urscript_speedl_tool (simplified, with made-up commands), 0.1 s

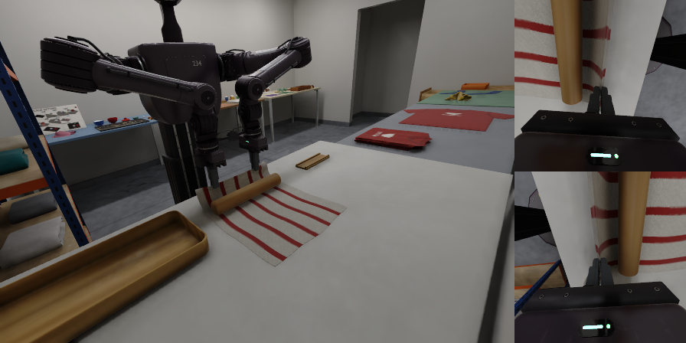R -172 342 695, 0 100 0, 66 0 -75, 3. L -36 341 814, 0 100 0, -66 0 75, 3. Base. Camera 1273, -3 40 91, 100 8 0

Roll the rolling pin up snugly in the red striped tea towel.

right: speedl(in_tool([-0.005, 0.208, -0.040, 0.00, 0.00, 0.00]), a=5)
right: rq_move(242)
left: speedl(in_tool([0.003, -0.210, -0.038, 0.00, 0.00, 0.00]), a=5)
left: rq_move(242)
set_base([0.000, 0.000, 0.00])
